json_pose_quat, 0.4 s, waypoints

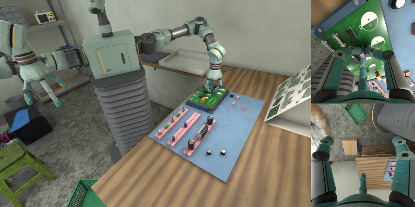R 354 -282 318, 0 0 -100, 0 100 0, 142, tips 0 -82 147, 71 41 147, -71 41 147. L 256 550 59, 1 -1 -100, 82 57 0, 13, tips 0 14 146, 13 -7 147, -13 -8 146. Base. Camera 996 19 624, -79 16 -59, 28 95 -12
{"right": {"position": [0.354, -0.282, 0.318], "rotation": [0.001, 0.000, -1.000, -0.001], "gripper": 0.142, "thumb": [0.000, -0.082, 0.147], "index": [0.071, 0.041, 0.147], "middle": [-0.071, 0.041, 0.147]}, "left": {"position": [0.256, 0.550, 0.059], "rotation": [0.007, 0.462, 0.887, -0.003], "gripper": 0.013, "thumb": [0.000, 0.014, 0.146], "index": [0.013, -0.007, 0.147], "middle": [-0.013, -0.008, 0.146]}, "base": [0.000, 0.000, 0.000]}

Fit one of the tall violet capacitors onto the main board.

{"right": {"position": [0.354, -0.281, 0.318]}, "left": {"position": [0.256, 0.550, 0.066], "rotation": [0.007, 0.463, 0.886, -0.004], "gripper": 0.027, "thumb": [0.000, 0.021, 0.146], "index": [0.018, -0.011, 0.146], "middle": [-0.019, -0.011, 0.146]}}
